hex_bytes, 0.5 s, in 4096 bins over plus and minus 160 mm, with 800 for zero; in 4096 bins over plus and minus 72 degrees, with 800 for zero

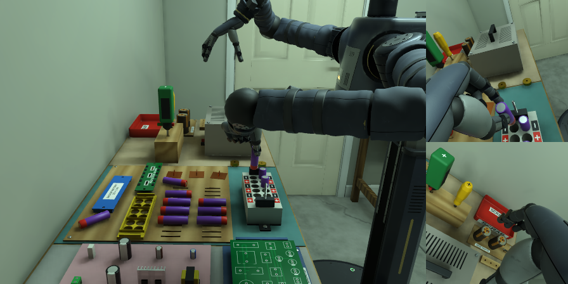R 35 143 1182, 0 100 0, -100 0 6, 96, tips 15 -12 123, 21 106 124, 4 106 125, -13 107 122, -28 104 102. L 100 300 767, 29 89 35, 26 28 -92, 6, tips 15 -31 125, 16 -60 126, 6 -44 69, -10 -41 61, -21 -40 55. Base. Camera 430, 0 35 94, 100 -1 0

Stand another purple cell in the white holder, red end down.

8008008008008008000008008008008008008008008008008008008008008008007AE80D91F800800800FFF800800800800800800800800800800800800800800800800800800
